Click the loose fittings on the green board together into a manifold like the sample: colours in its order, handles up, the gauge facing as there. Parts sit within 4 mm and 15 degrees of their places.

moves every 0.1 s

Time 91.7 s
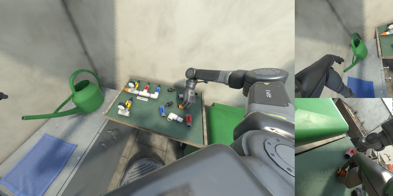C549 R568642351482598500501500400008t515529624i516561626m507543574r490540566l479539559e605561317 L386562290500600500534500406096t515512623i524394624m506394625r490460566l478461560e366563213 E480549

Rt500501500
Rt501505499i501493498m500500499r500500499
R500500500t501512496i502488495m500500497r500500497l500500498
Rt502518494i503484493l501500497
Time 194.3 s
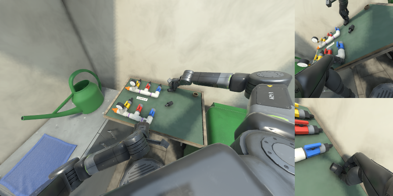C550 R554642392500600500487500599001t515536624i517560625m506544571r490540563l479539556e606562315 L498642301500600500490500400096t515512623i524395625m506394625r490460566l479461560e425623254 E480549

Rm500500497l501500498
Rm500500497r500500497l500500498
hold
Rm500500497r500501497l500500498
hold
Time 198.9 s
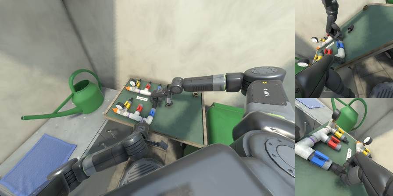C550 R517641356501600500409500541002t516536624i517561625m506545562r490543556l478541551e603560318 L497642300500600500488500401096t515512623i524395625m506394625r490460566l479461560e424623254 E480549

R497500494500498500500
R497500493 L500499500
R497499492 L500500500500500499500
R496499491
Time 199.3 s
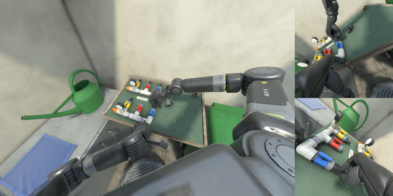C550 R516641354500600500408500539002t516537624i517561625m506545562r490543556l478541551e603560318 L498642300500600500488500401096t515512623i524395625m506394625r490460566l479461560e424623254 E480549

R496499491
R497500491 L500499499
R497499492
hold
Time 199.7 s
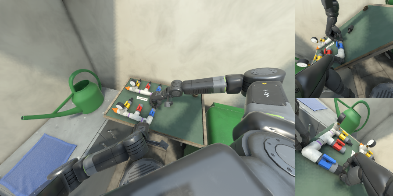C550 R514642350500600500408500539002t516536624i517561625m506545562r490543556l478541551e603561317 L498642300501600500488500401096t515512623i524395625m506394625r490460566l479461560e424623254 E480549

hold
hold
hold
R498500497t504519493i502481493 L500499502
R497500494t504523490i503477490 L500499504
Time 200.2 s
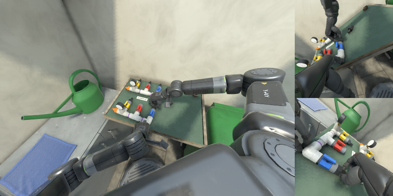C550 R514642350500600500408500539002t516536624i516560625m506545562r490543556l478541551e603561318 L498642301501600500488500401096t515512623i524395625m506394625r490460566l479461560e424623254 E480549

R496500492t504524490 L501499506
R496500491t505524490 L502499507
R495500489 L502500508m501496499
R494501487 L502501509i501494498m502493499
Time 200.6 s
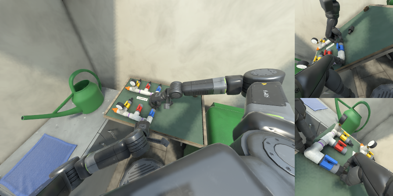C549 R514642349501600501408500540001t512537624i516560625m506545562r490543556l478541551e604562317 L499641303500600501489501401095t515512623i522401627m504403626r490460566l479461560e425622255 E480549

R494501486t509524490 L502501509499501500500i502491497m503489498
R494502486t506524490 L502502510i502488496m503485498
R494502486 L502502509i503485495m504482497
Li503482494m505478496
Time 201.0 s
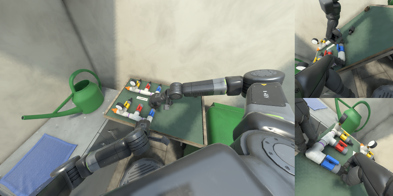C549 R514642348501600502409500541000t509539623i515562625m506545562r490543556l478541551e604562317 L500641304500600501489501401091t515512623i522405627m504407627r490460566l479461560e426622256 E480549

Li504479493m505475495
Li504478492m506473494
Li504476491m507471493
Li504475490m507470492
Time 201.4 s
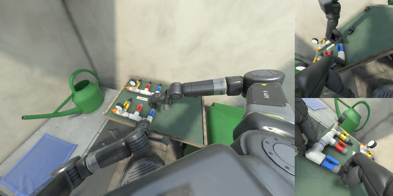C549 R514642348501600502409500542000t509539623i515562625m506545562r490543556l478541551e604562317 L500641303500600501490501401094t515512623i523403627m505403627r490460566l479461560e426622256 E480549

Li504474489m508469491
Li504474488m508469490
Li504474487m508469489
Li504474487m508469489
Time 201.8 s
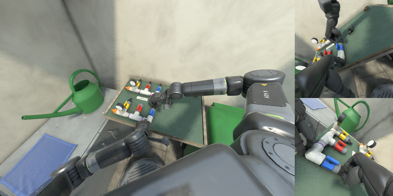C549 R514642349501600503409500542000t509540623i515563626m506545562r490543556l478541551e604562317 L500642303500600500490500401096t515512623i524398626m506398626r490460566l479461560e426622256 E480549

R493501486 L500500509i504474487m508470489
R494501488 L499500505m508470488
R496501492 L497500500i503475486m508470488
R497500495 L496499497i501477487
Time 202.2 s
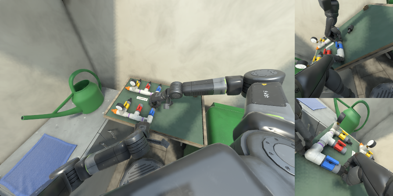C550 R514642349501600502409500541000t509540623i515563625m506545562r490543556l478541551e604562317 L499642301500600499489499401096t515512623i527388622m509387623r490460566l479461560e425623254 E480549

R499499499 L496497496i500482489
R500499501 L497496498i498488492m504484493
R500499502t505515494i503481493 Li497493495m502490496
R500500501t501505499i501495499 Li496498498m501496498
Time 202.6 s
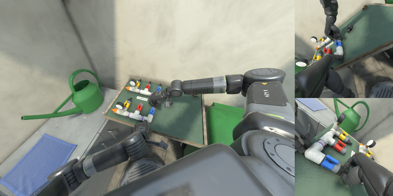C550 R514641351500600500408500540000t511539623i515562625m506545562r490543556l478541551e603561317 L498642299500600499488499401096t515512623i527379617m511377620r490460566l479461560e424623253 E480549

Rt499500500i500501500 Li496501500m500499500
Rt499499500i500502500 Li498507504m499503502
Rt500499500i500502500 Li500511505m498506503
Rt500498500i500502500 Li500509504m497508503
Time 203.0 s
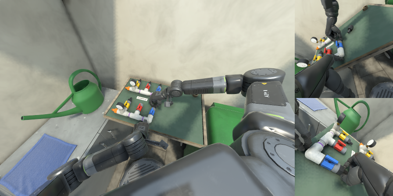C550 R514642351500600500408500540003t510537623i515565626m506545562r490543556l478541551e603561317 L498642300500600499488499401096t515512623i524390622m510381622r490460566l479461560e424623254 E480549

Rt501492500i500506500m500500502r500499502l500500501 Li500506503m496511503
Rt503490501i500506500m500500504r500498504l500499503 Lm497510502
Rt504492501i500506500m500499506r501497505 Lm498507502
Ri500502500m500500506r500499506l501498505
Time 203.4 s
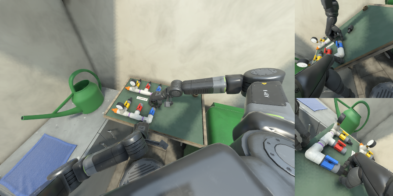C550 R514642351500600500408500539016t513528624i515572626m506545568r490540560l478540554e603561318 L498642300500600500488500401096t515512623i523395625m506393625r490460566l479461560e424623254 E480549

R499498499t502498500i500498500m500500506l501500503
R500494499i500496500m500499504r500500504l500500503
R500488499500499500500t501495500i500500499m500499504l500500502
R500480499500498500500i500501500m500500502r500500502
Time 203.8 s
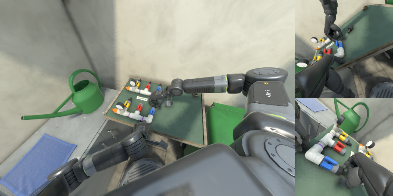C550 R515638350500600500408500538018t515525624i515570625m506544573r490540565l478540558e604561317 L498642300500600499488500401096t515512623i523396625m506393626r490460566l479461560e424623254 E480549

R500476499500495500500m500500502r500500501l501500501
R502479499500488500500l501500501
R504484500500480500500
R506490500500474499500
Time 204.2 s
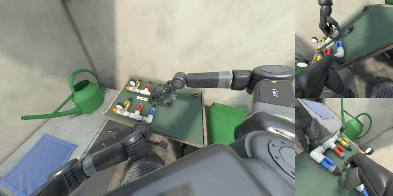C550 R516631351500600501402500519020t515523624i515572626m506544574r490540566l479540559e605557316 L498642300500600500488500401096t515512623i523396625m506393626r490460566l479461560e424623254 E480549

R506494500500470500500e494500505
R505497499499468500500
R505497499500469500500
R506497499500469500500
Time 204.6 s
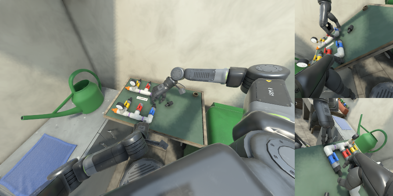C550 R519630350500600500403501475020t515523624i515572626m506544574r490540566l479540559e603558318 L498642300500600499488500401096t515512623i523396625m506393626r490460566l479461560e424623254 E480549

R506497500500469500500
R506498500500469500500
R506498499500469500500e482502512
R507498499500469500500e482498512
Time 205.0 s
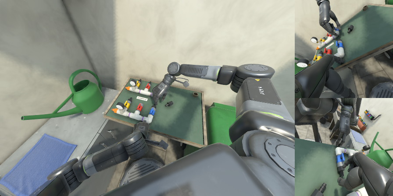C550 R522629351500600500423500436020t515523624i515572626m506544574r490540566l479540559e596561323 L498642300500600500488500401096t515512623i523396625m506393626r490460566l479461560e424623254 E480549

R506497499500469500500
R507497499500469499500
R506496500500469499500
R507498500500469499500
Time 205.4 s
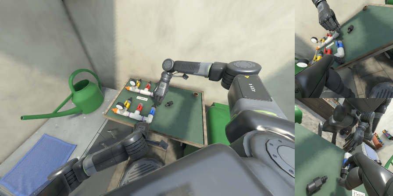C550 R525628351500600500458500409020t515523624i515572626m506544574r490540566l479540559e589560327 L498641300500600499488500401096t515512623i523396625m506393626r490460566l479461560e424623254 E480549

R506498499500469500500
R506497499500469500500e482497508
R506497499500469500500e482495508
R507497499501469499500e484495507
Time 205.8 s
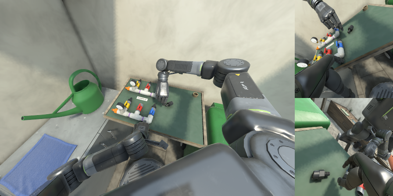C550 R528628351499600500502500400020t515523624i515572626m506544575r490540566l479540559e582560330 L498642300500600500488500401096t515512623i523395625m506393626r490460566l479461560e424623253 E480549

R507498499501469499500e488496505
R506497499500471500500
R505497499500474500500 L500499498
R504497499500480499500
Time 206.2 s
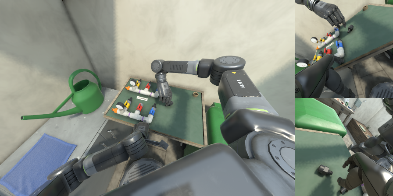C550 R530627351499600500541500409020t515523624i515572626m506544575r490540566l479540559e578558332 L498641300500600499488500401096t515512623i523395625m506393626r490460566l479461560e424623254 E480549

R502498499500487499500
R501499499500494500500
hold
hold
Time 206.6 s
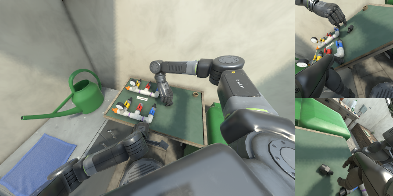C550 R531627351500600500548500412020t515523624i515572626m506544575r490540566l479540559e577558332 L498642300500600499488500401096t515512623i523395625m506393626r490460566l479461560e424623254 E480549

hold
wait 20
R502502499500499499500
R505505501
R508511503
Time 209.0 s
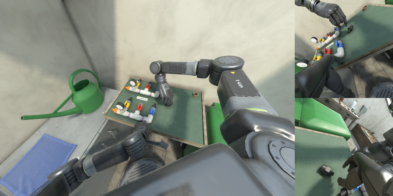C550 R532628351500600500549499413020t515523624i515572626m506544575r490540566l479540559e577558332 L498642300500600499488500401096t515512623i523395625m506393626r490460566l479461560e425623254 E480549

R511515505501499500500
R511519504
R508520503
R503520500e497507500
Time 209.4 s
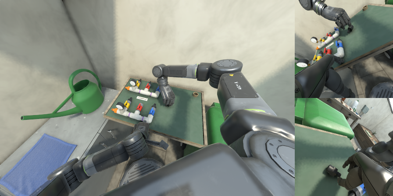C550 R536636353500600500549500413020t515523624i515572626m506544575r490540566l479540559e578562332 L498642300500600499488500401096t515512623i523395625m506393626r490460566l479461560e424623254 E480549

R500517499e495505501
R499512499
R500507499
hold
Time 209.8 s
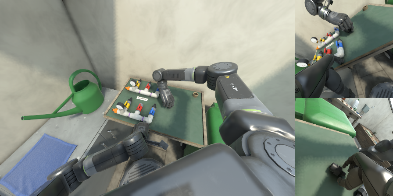C550 R537642353500600500549500413020t515523624i515572626m506544575r490540566l479540559e576564332 L498642300500600499488500401096t515512623i523395625m506393626r490460566l479461560e424623253 E480549

hold
R499499499
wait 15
Rt500503500i500496500
Rt500505500i500494500
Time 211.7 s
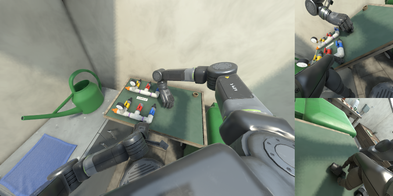C550 R537642353500600500549500413019t515523624i515571626m506544575r490540566l479540559e576564332 L498642300500600499488500401096t515512623i523395625m506393626r490460566l479461560e424623253 E480549

Rt500505500i500494500
Rt500504500i500493500
Rt500504500i500493500
Rt500504500i501493500
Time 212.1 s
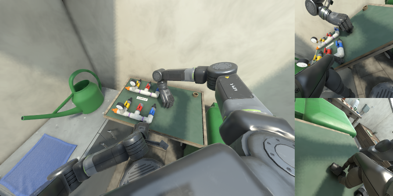C550 R537642353500600500549500413009t515529624i515563626m506544575r490540566l479540559e576564332 L498642300500600499488500401096t515512623i523395625m506393626r490460566l479461560e424623253 E480549

Rt500504500i501493500
Rt500504500i501493500
Rt500501500i500497499
Rt500508498i501491497m500500498r500500499
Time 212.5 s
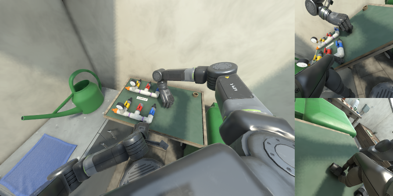C550 R537642353500600500549500413005t515531625i516558627m506544575r490540566l479540559e576564332 L498642300500600499488500401096t515512623i523395625m506393626r490460566l479461560e424623253 E480549

Rt501515495i502486494m500500497r500500497l500500497
Rt502518494i503483493m500500497
Rm500500497r500500497
Rt502518494i503482493m500500497r500500497l501501498
